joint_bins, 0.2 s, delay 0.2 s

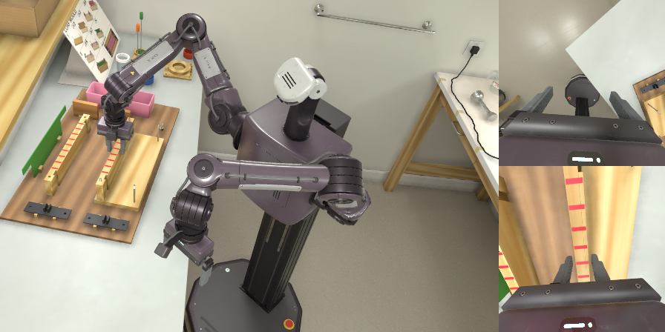R joints 27 127 -54 115 -56 21 61, 257 -549 105, 0 1 -100, -58 82 0, 36. L joints 143 6 -127 79 -74 57 154, 510 52 327, 0 0 -100, 0 -100 0, 110. Torso joints 730. Base. Camera 990 457 1280, -61 -38 -69, -65 74 17

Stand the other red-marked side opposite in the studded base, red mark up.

114 122 144 105 119 138 118 83 128 127 128 126 128 129 128 255 128 128 128 128
